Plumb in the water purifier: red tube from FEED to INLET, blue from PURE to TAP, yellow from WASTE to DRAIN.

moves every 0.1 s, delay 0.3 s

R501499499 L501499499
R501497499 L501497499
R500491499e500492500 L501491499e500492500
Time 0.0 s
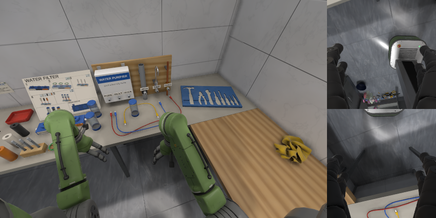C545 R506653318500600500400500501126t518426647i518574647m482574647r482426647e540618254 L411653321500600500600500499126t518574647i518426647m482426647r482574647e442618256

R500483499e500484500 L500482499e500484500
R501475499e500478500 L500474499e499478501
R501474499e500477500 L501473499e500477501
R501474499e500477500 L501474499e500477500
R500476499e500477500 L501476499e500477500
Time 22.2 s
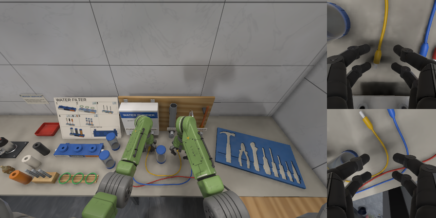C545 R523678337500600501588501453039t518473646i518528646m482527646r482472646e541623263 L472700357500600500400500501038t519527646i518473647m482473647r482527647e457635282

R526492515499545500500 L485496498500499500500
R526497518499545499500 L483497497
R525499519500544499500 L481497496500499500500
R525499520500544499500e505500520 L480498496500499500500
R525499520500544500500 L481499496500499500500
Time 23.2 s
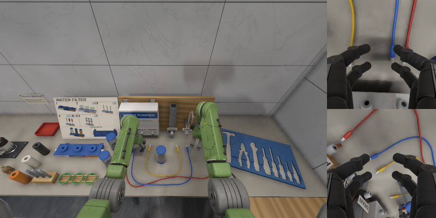C545 R546670350499600499453499412039t518473646i518528646m482527646r482473646e547624273 L455697355500600500400500498038t519527646i518473647m482473647r482527647e451636278

R531511526500542500500 L484501497500499500500
R528525522500533500500 L486501497
R521538517501522499500 L487502497
R512549508501512499500 L490502497
R504552502 L492503498
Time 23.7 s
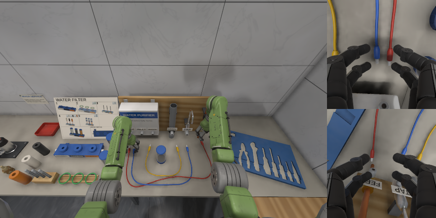C545 R562673363499600499405499469039t518473646i518528646m482527646r482473646e552625286 L446697354500600500400500496038t519527646i518473647m482473647r482527647e448636276

R500547498 L494504498
R499535498 L496504499
R499519498 L499502499
L500500499
R499500499
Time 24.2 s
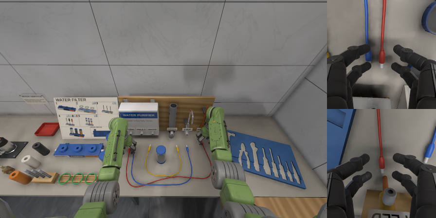C545 R566697366500600499401500484039t518473646i518528646m482527646r482473646e555631290 L441699353500600500400500496038t519527646i518473647m482473647r482527647e446637275

hold
R499500499t500502500i500498500m500498500r500502500 L500500499t500498500i500503500m500503500r500497500
R499506499501499499500t500505500i500496500m500496500r500504500 L501506500t500496500i500505500m500505500r500495500
R499512500501498497500m500496500 L501513502t500496500i500505500m500505500r500495500
R500515500501497496500t500504500i500496500m500496500r500504500 L501516501t500496500i500505500m500505500r500495500
R500513500501497497500t500504500i500496500m500496500r500504500 L501514500t500496500i500505500m500505500r500495500
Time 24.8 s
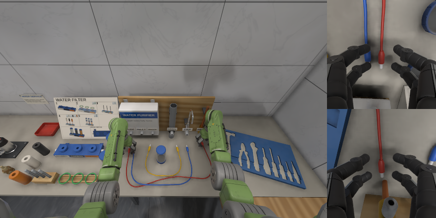C545 R566700366500600500401500484037t518474646i518527646m482527646r482474646e554633290 L441700353500600500400500496036t519527646i518474647m482474647r482526647e446637276

R500511499t500504500i500496500m500496500r500504500 L501510500t500496500i500505500m500505500r500495500
R500507499501500499500t500504500i500496500m500496500r500504500 L501508499t500496500i500505500m500505500r500495500
Rt500504500i500496500m500496500r500504500 Lt500496500i500505500m500504500r500495500
Rt500504500i500496500m500496500r500504500 Lt500496500i500505500m500504500r500495500
R501501499t500504500m500496500r500504500 Lt500496500i500505500m500504500r500495500
